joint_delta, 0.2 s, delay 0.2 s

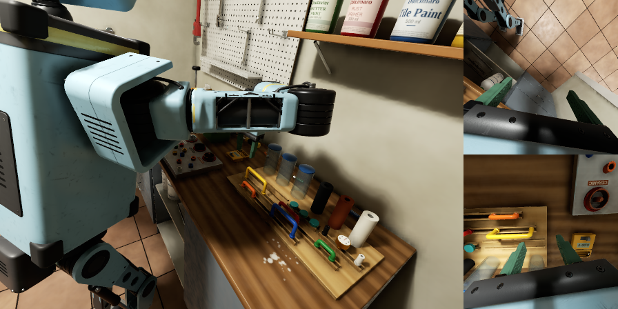R joints 114 64 -112 110 -89 77 -113, 424 -345 136, 1 1 -100, 37 93 1, 60. L joints -12 69 42 134 87 -115 32, 253 447 200, 0 -1 -100, 0 100 -1, 110. Torso joints 500. Base. Camera -287 -562 538, 81 31 -50, 42 -90 12

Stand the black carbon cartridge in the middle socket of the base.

R524625528443508569443500 L500501499500500500500500 B500500500
